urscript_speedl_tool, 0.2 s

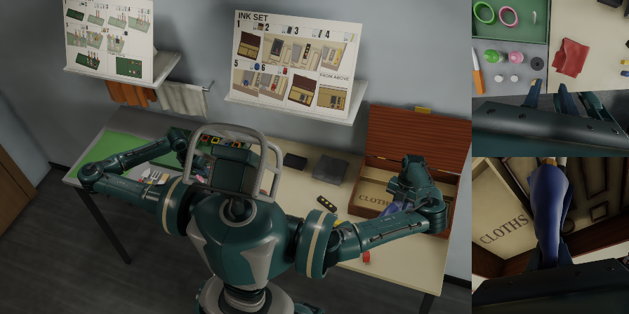R 365 1462 951, -20 95 -24, 79 1 -62, 23. L -318 1331 1099, 25 97 4, 82 -19 -54, 33. Base. Camera 1512, -11 75 65, 99 15 0

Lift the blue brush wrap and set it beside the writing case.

speedl(in_tool([-0.002, 0.000, -0.002, -0.01, 0.03, 0.00]), a=5) # right
rq_move(212) # right
speedl(in_tool([0.000, 0.000, 0.000, 0.00, 0.00, 0.00]), a=5) # left
rq_move(178) # left
set_base([0.000, 0.000, 0.00])
